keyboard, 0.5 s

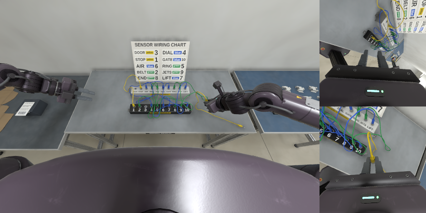R 269 508 319, -9 83 55, 83 -24 51, 12. L -364 461 327, 65 72 22, 53 -65 55, 28. Base. Head 0 60. Camera 709, 0 87 50, 100 0 0

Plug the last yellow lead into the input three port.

R> a123 w17 i11 e3 j16 x12
